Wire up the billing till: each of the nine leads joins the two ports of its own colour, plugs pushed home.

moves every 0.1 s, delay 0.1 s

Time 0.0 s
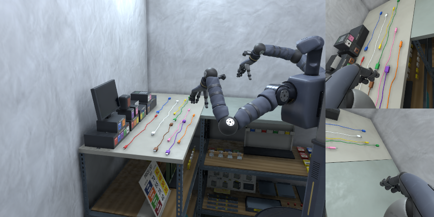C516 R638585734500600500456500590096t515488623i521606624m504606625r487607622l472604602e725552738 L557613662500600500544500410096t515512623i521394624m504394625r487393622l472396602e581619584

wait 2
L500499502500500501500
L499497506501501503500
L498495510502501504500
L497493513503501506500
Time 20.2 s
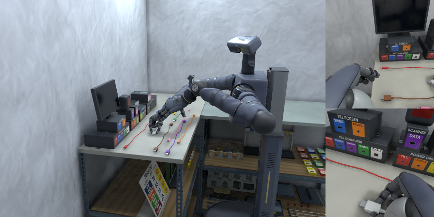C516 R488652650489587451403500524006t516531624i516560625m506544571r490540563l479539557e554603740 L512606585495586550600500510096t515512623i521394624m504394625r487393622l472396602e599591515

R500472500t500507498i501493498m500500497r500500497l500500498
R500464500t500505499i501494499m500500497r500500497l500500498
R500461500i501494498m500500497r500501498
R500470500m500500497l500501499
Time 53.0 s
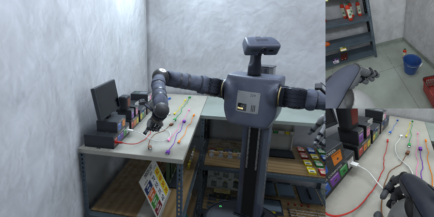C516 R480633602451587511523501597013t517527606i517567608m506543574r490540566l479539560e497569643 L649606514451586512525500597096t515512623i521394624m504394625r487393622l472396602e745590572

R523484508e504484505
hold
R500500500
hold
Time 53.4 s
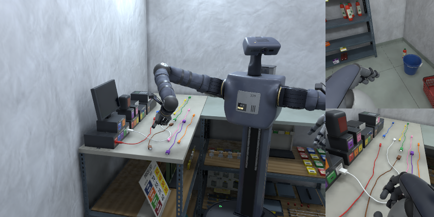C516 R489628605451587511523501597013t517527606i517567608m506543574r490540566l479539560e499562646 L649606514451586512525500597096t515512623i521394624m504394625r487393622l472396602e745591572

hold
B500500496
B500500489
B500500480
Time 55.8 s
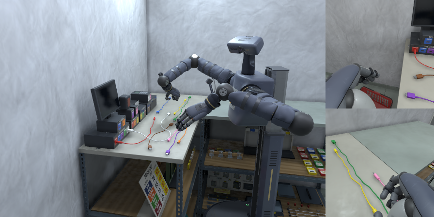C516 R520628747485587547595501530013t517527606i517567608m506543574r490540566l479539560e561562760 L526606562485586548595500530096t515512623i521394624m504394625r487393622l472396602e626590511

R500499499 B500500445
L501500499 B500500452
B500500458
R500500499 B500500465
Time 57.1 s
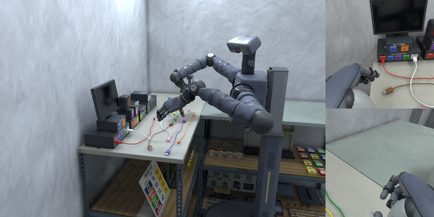C516 R544628768495587549600501509013t517527606i517567608m506543574r490540566l479539560e586562772 L511606587496586550600500508096t515512623i521394624m504394625r487393622l472396602e597590515

Li499500500m500510500r500504501
Li497500500m500534493r500524499l501512505
Li495500500m501555471r501558481l505543504
Li495500500m502550457r502560455l507563481
Lm502528461r502539451l505551456
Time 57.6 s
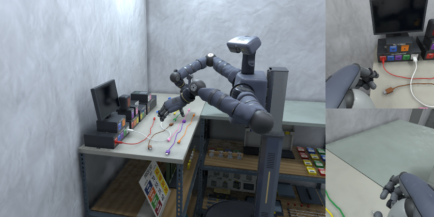C516 R544628768495587549600501509013t517527606i517567608m506543574r490540566l479539560e586562772 L511606586496586550600500509085t515512623i518394624m504429617r487421620l473411608e597590515

Lr502512467l503523457
Lm501503492
Lm500500495l500499491
Lm500500496r500499495l500499496
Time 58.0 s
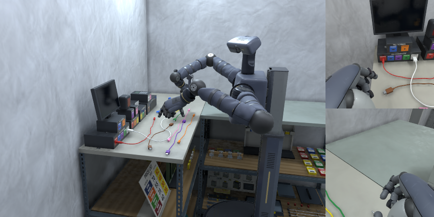C516 R544628768495587549600501509013t517527606i517567608m506543574r490540566l479539560e586562772 L511606586496586550600500509071t515512623i515395624m506457578r490461571l479462564e597590515

hold
Lm500500499
R498498502500496500500 L499502508t500492502i500514502
R495495505500488500500 L496505521t500488501i500517498
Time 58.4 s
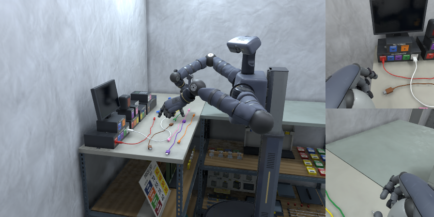C516 R544628768495587549600501509013t517527606i517567608m506543574r490540566l479539560e586562772 L511606586496586550600500509072t515512623i515395624m506457575r490460567l478461560e597590515

R493493508500483500500 L494508531500501500500t500489501i500515496
R492493509500482500500 L494509534t500490499i500512487
R492493509500481500500 L494509534500501500500t500491494i501512485
R493493508500481500500 L494508533t500488487i501511488
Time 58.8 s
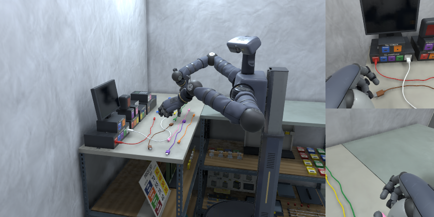C516 R540625771482587546594501535013t517527606i517567608m506543574r490540566l479539560e590560774 L508610600496586550600500507046t515498624i515417616m506457574r490460567l478461560e583588517

R493492508500482500500 L494508533500501500500t500488483i501510494
R493493508501482500500 L494508533t501490487i501509499
R494493508501482501500 L494508533t501488493i501505500
R496493506500481500500 L494509533500501500500t501490498i500504500
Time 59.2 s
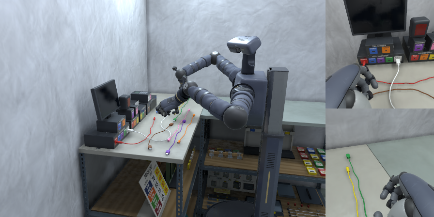C516 R537622775470587540580500560013t517527606i517567608m506543574r490540566l479539560e597559776 L505613615497586550600500506025t516483607i517430608m506457574r490460567l478461560e566587522

R498493505500481500500e521496507 L494509533t500496500i500502500
R499494504500482501500 L494508532
R501494502500482500500 L494508532500501501500t500501500e468498522
R502495501500482500500 L494508533t501497500e468497525
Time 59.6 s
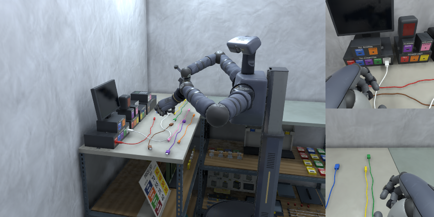C516 R535619776459587529559501580013t517527606i517567608m506543574r490540566l479539560e607558780 L503617630498586550600500505017t516477607i517433608m506457574r490460567l478461560e551587531

R503495500500482500500 L494508533500501500500t500500499i500501500
R505495499500482500500e529516512 L495508533t500496498i501505498m500500499r500500498l500500499
R507495498500482501500e531522512 L494509533t500498500i500500499m500499500r500500499l501500500
R509496496500481501500e532527511 L494509533500501501500t500496500i500503499m500500499l500500499
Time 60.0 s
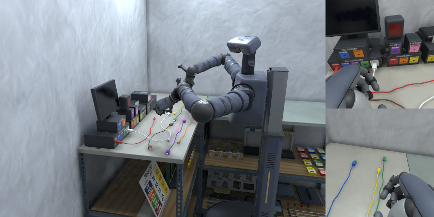C516 R536617776454587518538500593013t517527606i517567608m506543574r490540566l479539560e616562783 L500621643499587550600500504015t517475606i517434608m506457574r490460566l478461560e540587540

R510495495501481500500e532526509 L494508533t500500501i499498501m500500501r500500501l500501500
R511496495500482500500 L494508533500501500500
R511496494500482500500 L494509532l500500501
R511496494500482500500 L494508532i500499500
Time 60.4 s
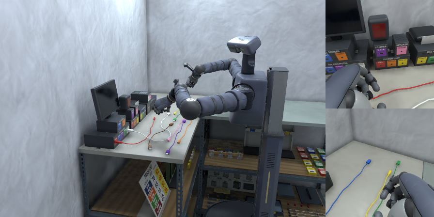C516 R541614773450586503507500600013t517527606i517567608m506543574r490540566l479539560e634576788 L497625659499587550600500502013t517473606i517434608m506457575r490460566l478461559e528589557

R512495494500482500500 L494508533500501500500
R512496494500481500500 L494509533
R511496493500481500500 L494509532
R511496493500481500500 L494508532
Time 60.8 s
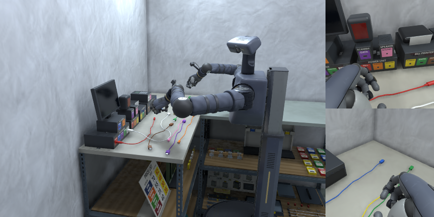C516 R546613770451586489478500598013t517527606i517567608m506543574r490540566l479539560e647588787 L494629674500587550600499501014t517474606i517433608m506457575r490460566l478461560e521591571

R511496494500481500500 L494508533500501501500
R511496494500482500500 L494508533
R510496494500482500500 L494508532501501500500
R510496493500481500500 L494508532
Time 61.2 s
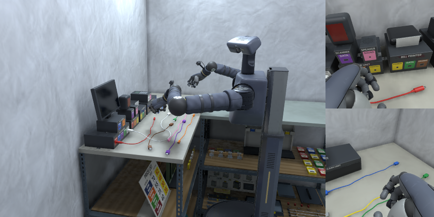C516 R551611767455587477455500589013t517527606i517567608m506543574r490540566l479539560e655597784 L492632687500587550600500500014t517474606i517433608m506457575r490460566l478461560e518593582

R510496493500481500500 L494509532500501500500
R511496493500481500500 L493511531
R511496494500482500500 L491516524
R510496494500482500500 L488521513500501501500
